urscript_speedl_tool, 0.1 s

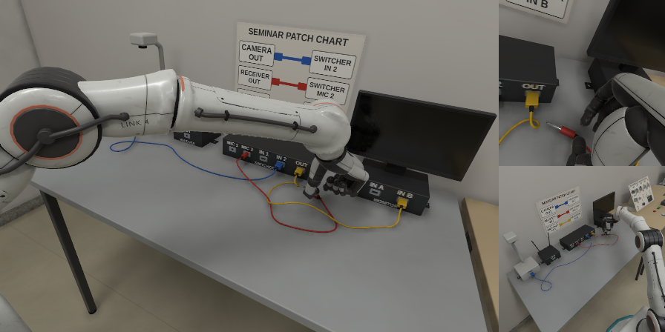R 221 439 613, -11 98 17, 84 0 55, 9, tips 25 45 155, 25 89 157, 9 62 105, -14 57 94, -30 55 85. Base. Camera 467, 3 51 86, 100 -6 0

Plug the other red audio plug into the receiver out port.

speedl(in_tool([0.026, 0.011, 0.081, 0.04, -0.01, -0.09]), a=5)
rq_move(239)
set_thumb([-0.003, -0.007, -0.011])
set_index([0.000, 0.000, 0.000])
set_middle([0.000, 0.000, 0.000])
set_ring([0.000, 0.000, 0.000])
set_little([0.000, 0.000, 0.000])
set_base([0.000, 0.000, 0.00])
